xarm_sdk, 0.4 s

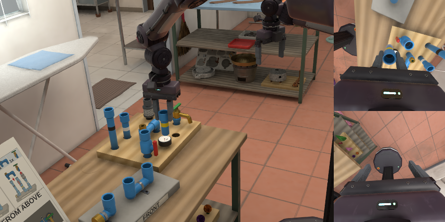R 371 -58 1014, 0 0 -100, 0 -100 0, 110. L 266 502 982, 0 0 -100, 78 62 0, 34. Base. Camera -760 1041 1588, 79 -42 -45, -51 -86 -8
right.set_servo_cartesian([370.9, -57.5, 1014.3, 179.9, 0.2, 0.0])
right.set_gripper_position(850)
left.set_servo_cartesian([265.7, 501.8, 981.7, 180.0, 0.1, 128.5])
left.set_gripper_position(262)
base.move(0.0, 0.0, 0.0)

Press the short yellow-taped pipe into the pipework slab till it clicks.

right.set_servo_cartesian([370.7, -57.4, 1014.7, 179.9, 0.1, 0.0])
left.set_servo_cartesian([211.1, 576.9, 1003.1, 179.8, -0.1, 126.6])
left.set_gripper_position(187)
